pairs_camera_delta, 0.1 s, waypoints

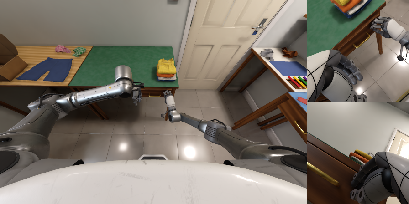R 105 -70 921, -17 -51 84, -8 -85 -53, 5, tips 17 40 134, 25 62 135, 7 61 135, -12 62 132. L -104 0 667, 0 86 52, -16 51 -85, 31, tips 15 -27 134, 25 -74 135, 7 -74 135, -11 -74 132. Base. Head 0 56. Camera 1458, 0 -56 -83

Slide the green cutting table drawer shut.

R: position x=+0 y=-6 z=+4 rotation rx=+0.0 ry=-0.1 rz=-0.1 grip=-1 middle middle_x=+0 middle_y=+0 middle_z=+0 ring ring_x=+1 ring_y=+2 ring_z=+0 | L: position x=+0 y=+0 z=+0 rotation rx=+0.4 ry=-0.1 rz=+0.0 thumb thumb_x=+0 thumb_y=+0 thumb_z=+0 index index_x=+0 index_y=-1 index_z=+0 middle middle_x=+0 middle_y=-1 middle_z=+0 ring ring_x=+0 ring_y=+1 ring_z=+0 | base forward=+0 left=-1 turn_left=+0.0 | head pan=+0.2 tilt=-0.1
